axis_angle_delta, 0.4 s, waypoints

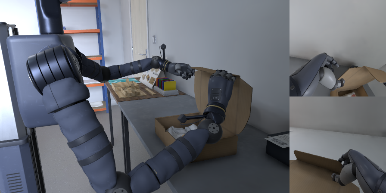R 605 -129 281, 78 61 10, -13 0 99, 19, tips 15 23 124, 15 71 126, 7 44 74, -10 40 66, -21 39 60. L 647 222 245, 5 -94 -35, -100 -6 0, 26, tips 15 -18 124, 15 -75 126, 6 -43 75, -10 -40 66, -21 -39 60. Base. Camera 136 -804 433, 25 94 -25, 96 -27 -4

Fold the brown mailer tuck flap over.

right position: -2.7 -2.1 -0.3; rotation: -0.04 0.87 0.49 5.6; gripper: 2.1; thumb: 0.0 -0.3 0.0; index: 0.1 -0.1 -0.1; middle: 0.0 -0.1 0.0; little: 0.0 0.0 0.0
left position: 0.0 0.0 0.0; gripper: 2.6; thumb: 0.0 0.0 0.0; index: 0.0 0.0 0.0; middle: 0.0 0.0 0.0; ring: 0.0 0.0 0.0; little: 0.0 0.0 0.0
base: 0.0 0.0 0.0
